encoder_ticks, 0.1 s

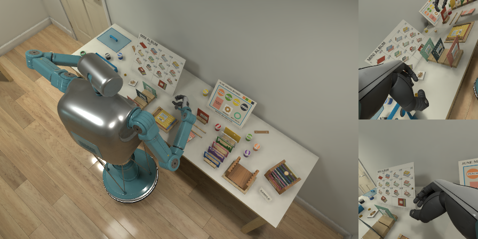R joints -9 32 8 119 74 -52 25, 409 -211 982, 8 84 -54, 100 -9 2, 18, tips 15 30 124, 21 63 125, 4 63 125. L joints 58 86 -80 137 56 -41 27, 333 269 969, -7 -1 -100, -83 56 5, 16, tips 17 -25 107, 17 -68 108, 6 -44 74. Torso joints 379. Base. Camera -414 -697 2438, 43 24 -87, 50 -87 1
1943,2408,2135,3403,2887,1461,2333,18,15,30,124,21,63,125,4,63,125,2711,3029,1134,3604,2684,1577,2358,16,17,-25,107,17,-68,108,6,-44,74,379,0,0,2048

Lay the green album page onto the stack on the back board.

1943,2408,2134,3403,2886,1461,2333,18,15,30,124,21,63,125,4,63,125,2685,3127,1128,3604,2621,1636,2438,16,17,-24,107,17,-68,108,6,-44,74,379,0,0,2048
